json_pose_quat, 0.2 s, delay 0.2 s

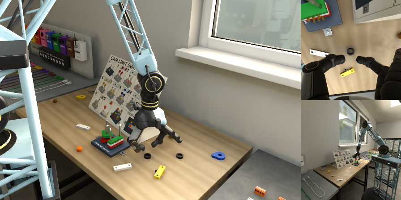R 142 -499 44, 0 0 -100, 14 -99 0, 29, tips 0 -28 158, 30 125 157, 0 25 160, -30 124 157. Camera -610 -166 636, 83 -37 -43, -39 -92 3
{"arm": {"position": [0.142, -0.499, 0.044], "rotation": [0.001, -0.997, -0.072, 0.000], "gripper": 0.029, "thumb": [0.000, -0.028, 0.158], "index": [0.030, 0.125, 0.157], "middle": [0.000, 0.025, 0.160], "ring": [-0.030, 0.124, 0.157]}}

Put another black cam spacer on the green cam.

{"arm": {"position": [0.144, -0.499, 0.011]}}
